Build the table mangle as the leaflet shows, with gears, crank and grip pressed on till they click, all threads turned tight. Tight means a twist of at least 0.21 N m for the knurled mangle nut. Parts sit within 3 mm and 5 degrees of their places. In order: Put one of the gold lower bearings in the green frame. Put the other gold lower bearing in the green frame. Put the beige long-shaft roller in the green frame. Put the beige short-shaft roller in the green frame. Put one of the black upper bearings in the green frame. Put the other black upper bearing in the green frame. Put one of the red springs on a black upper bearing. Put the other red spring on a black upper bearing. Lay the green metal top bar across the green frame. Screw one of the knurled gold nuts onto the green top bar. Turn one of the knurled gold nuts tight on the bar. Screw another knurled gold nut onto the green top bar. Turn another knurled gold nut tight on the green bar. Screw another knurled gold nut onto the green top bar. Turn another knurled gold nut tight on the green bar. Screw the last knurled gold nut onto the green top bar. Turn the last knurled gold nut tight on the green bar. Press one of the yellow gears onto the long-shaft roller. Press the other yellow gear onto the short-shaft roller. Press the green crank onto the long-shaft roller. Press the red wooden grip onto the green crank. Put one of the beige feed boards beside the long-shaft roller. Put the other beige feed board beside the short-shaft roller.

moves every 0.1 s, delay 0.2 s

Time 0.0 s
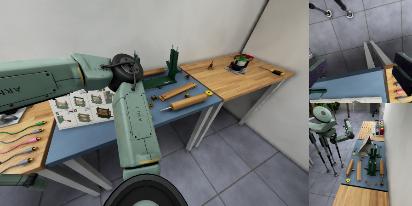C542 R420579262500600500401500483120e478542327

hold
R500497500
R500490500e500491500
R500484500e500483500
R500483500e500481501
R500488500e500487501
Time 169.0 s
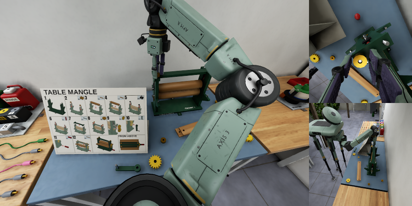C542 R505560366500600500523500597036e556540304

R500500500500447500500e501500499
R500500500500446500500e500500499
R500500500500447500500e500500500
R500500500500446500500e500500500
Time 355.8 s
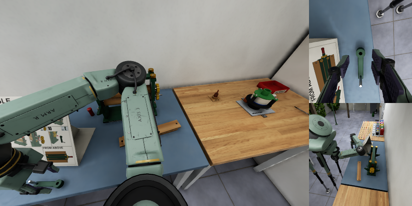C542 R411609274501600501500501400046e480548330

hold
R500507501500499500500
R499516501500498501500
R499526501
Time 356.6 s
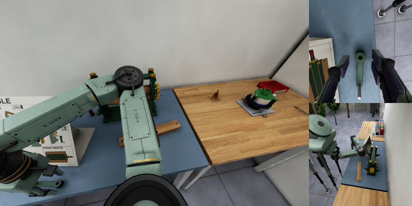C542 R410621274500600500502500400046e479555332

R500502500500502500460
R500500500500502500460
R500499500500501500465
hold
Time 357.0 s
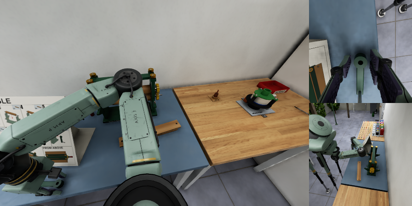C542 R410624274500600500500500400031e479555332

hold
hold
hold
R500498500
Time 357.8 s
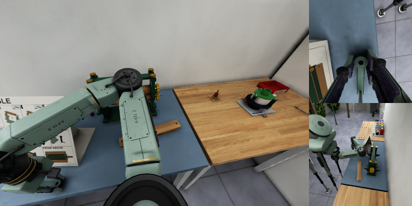C542 R410622274500600500500500400024e479554332

R499460500
R499452500
R499446500e498491496
R499445499e495493496
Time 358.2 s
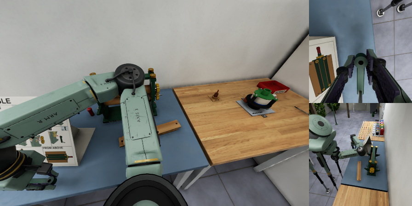C542 R410607274499600500500500400024e481547330

R499446500500500500500
R499446500
R499444500501500501500
R498444500
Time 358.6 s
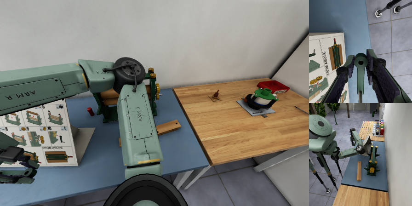C542 R410583274499600500500500400024e480541327

R499446500
R501450501e499477486
R505454505e504480488
R515467513500501501500
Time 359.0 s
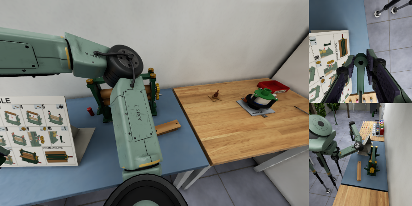C542 R409559274498600500500500400024e478531321

R524481522500502502500
R531491528500505503500
R533498529499509505500e548508511
R532501527498513506500e553509508
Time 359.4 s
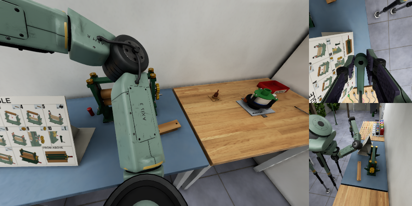C542 R417546281496600500497500400024e489531323

R531501526497516508500e551514507
R530500526496517508500e548519506
R529500526495516508500e545521503
R529500526495516508500e548519498
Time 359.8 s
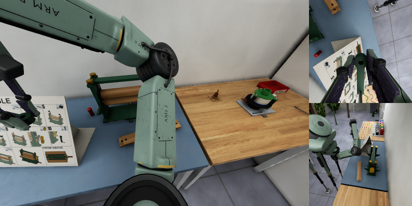C542 R431546293485599499477495403024e511537326

R529500526495516508500e550516492
R530500526494516508500e555512484
R530501526494516508500e553513481
R529500525493516507500e549510477
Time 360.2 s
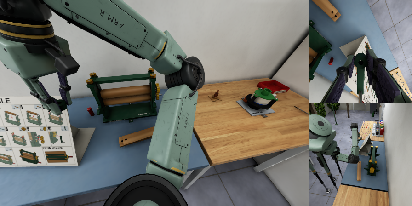C542 R444546305472596496455483412024e534544322

R529500526492515508500e545512476
R529500525492515508500
R529500525492515507500
R529500526491514507500e530513478
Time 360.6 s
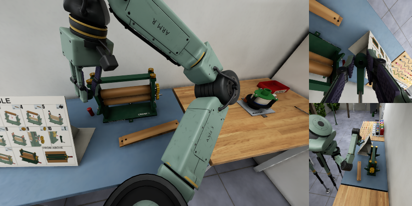C542 R458547316459591494439467428024e553551313

R530499526491514507500e530509474
R530498526491515507500e522512481
R528499526490514507500e516515487
R528500527489513507500e512513490
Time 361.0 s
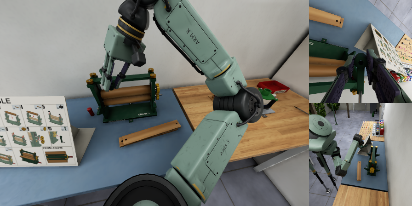C542 R471547327447585492430451449024e564557304

R528499527489513507500
R529498527488513507500
R529498526488513506500
R529498527487513506500
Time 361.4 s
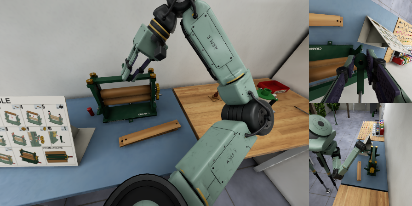C542 R484546339436576490428436473024e569564300

R528498526487512506500
R529499527487511507500e503503497
R528499527487511507500
R528498527486511506500
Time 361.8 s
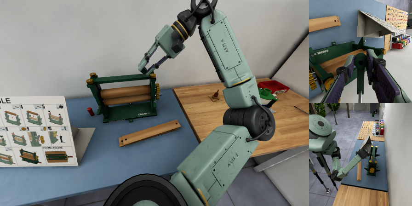C542 R497546351427567488432426501024e571566299

R528498527485510506500
R528498527485510506500
R528498527485509506500
R528498527485509505500
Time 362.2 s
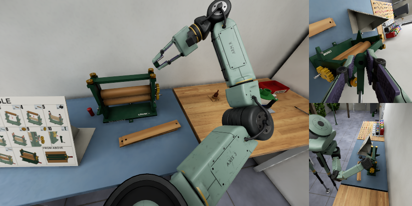C542 R510545363418556486442423528024e569566301

R527499526485508505500
R524504522484508506500
R518511518484507506500e492495507
R512522512483507505500e501505501
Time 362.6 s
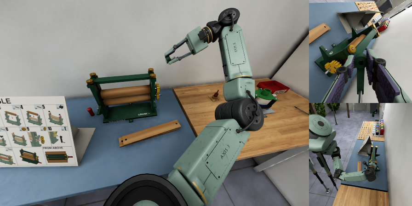C542 R522545374412545485454428553024e563564307

R506530505483506505500e508521496
R502536502483506506500
R501537501483505506500
R501539500483504505500
